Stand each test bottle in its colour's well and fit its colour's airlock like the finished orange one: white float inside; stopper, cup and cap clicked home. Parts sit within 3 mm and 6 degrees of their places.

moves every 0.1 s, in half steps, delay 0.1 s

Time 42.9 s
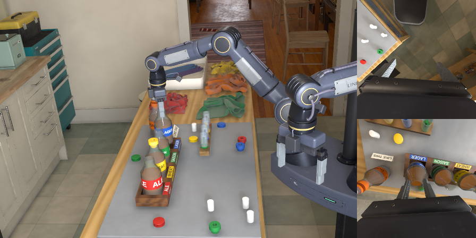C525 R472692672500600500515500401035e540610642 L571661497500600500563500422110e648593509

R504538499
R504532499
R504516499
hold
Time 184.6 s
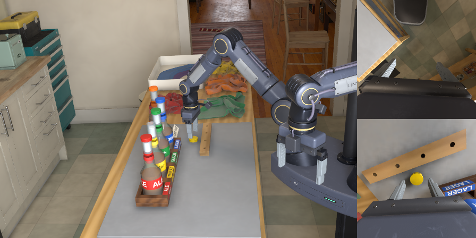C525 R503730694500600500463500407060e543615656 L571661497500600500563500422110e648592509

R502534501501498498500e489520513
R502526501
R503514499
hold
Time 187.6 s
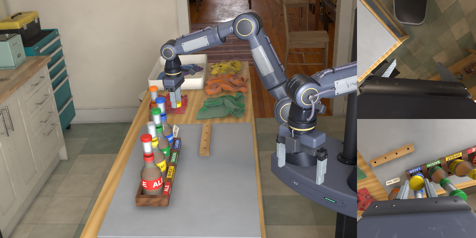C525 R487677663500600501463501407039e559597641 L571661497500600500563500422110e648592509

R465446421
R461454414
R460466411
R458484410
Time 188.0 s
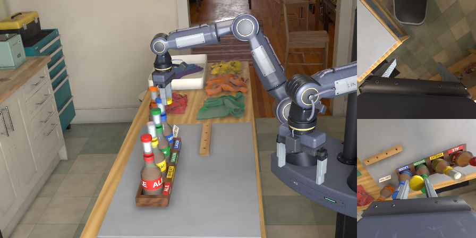C525 R479667645500600500463501407039e557598639 L571661497500600500563500422110e648592509

R457498408
R458514408
R459526413
R469526433
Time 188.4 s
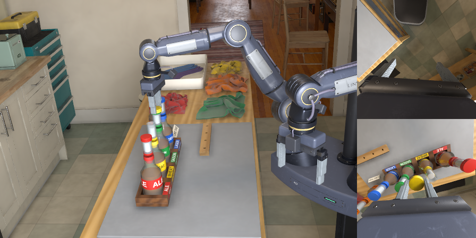C525 R469668626501600501463501407039e548601634 L571661497500600500563500422110e648592509

R480518451
R492508474e486510498
R499502489
hold
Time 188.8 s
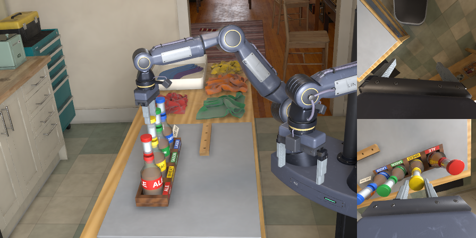C525 R465672617500600500464500407039e542605630 L571661497500600500563500422110e648592509

R502498501
hold
hold
R504504501
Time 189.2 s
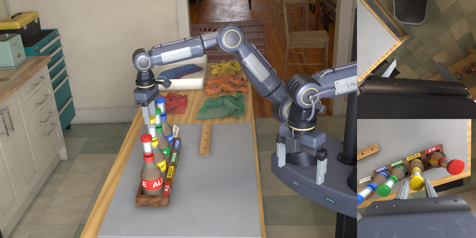C525 R465672617500600500464500407039e542605631 L571661497500600500563500422110e648592509

R504510501
R504512501
R502512501
R502508501
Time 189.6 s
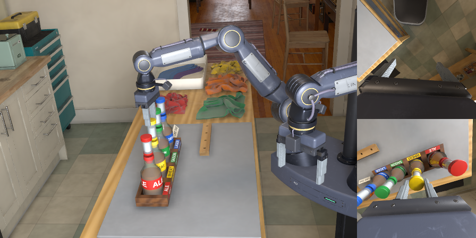C525 R465674617500600500464500407039e542605631 L571661497500600500563500422110e648592509

hold
hold
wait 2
R504506499
R504514499
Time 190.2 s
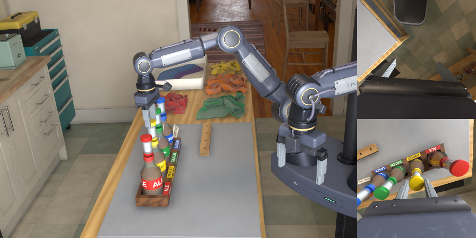C525 R465675617500600500464500407039e541605631 L571661497500600500563500422110e648592509

R502518501
R501524503
R501526503
hold
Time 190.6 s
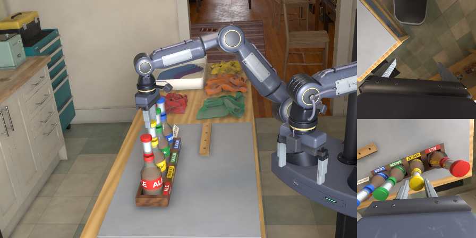C525 R465676617499600500464500407039e541605631 L571661496500600500563500422110e648592509

hold
R502510501
R502498501
R502494501
hold
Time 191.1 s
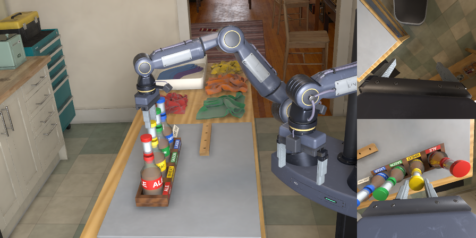C525 R465676617500600500464500407039e541606631 L571661496500600500563500422110e648593509

hold
hold
R504496499500502500516
R504498499
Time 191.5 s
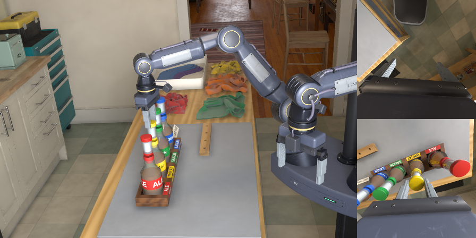C525 R465676617500600500464500407039e542605631 L571661497500600500563500422110e648592509

hold
hold
hold
hold
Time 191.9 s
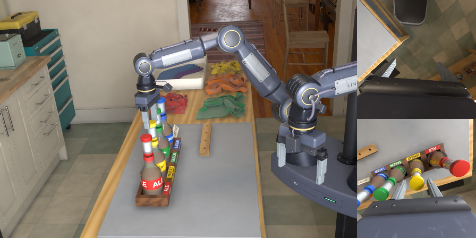C525 R465676617500600500463500407055e542605631 L571661497500600500563500422110e648592509

hold
hold
R510474501
R521450501
R549442499
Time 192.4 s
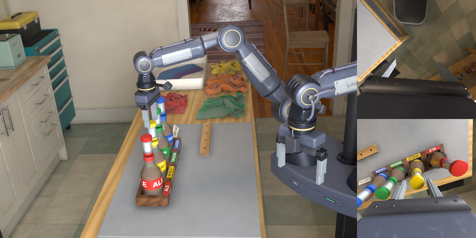C525 R466672617500600500463500407055e542605631 L571661497500600500563500422110e648592509

R576454500
R594468501
R597482500
R580494499
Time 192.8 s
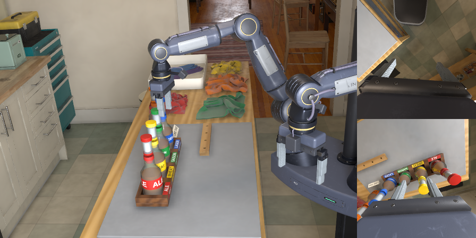C525 R482664617500600500463500407055e556597634 L571661497500600500563500422110e648592509

R561502499
R536502499
hold
hold
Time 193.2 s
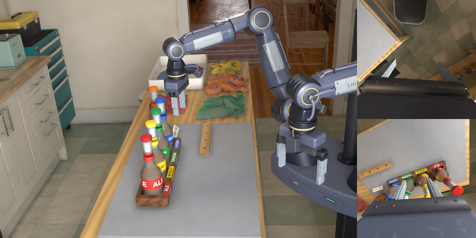C525 R493664617500600500463500407055e567593638 L571661497500600500563500422110e648592509

hold
hold
hold
hold
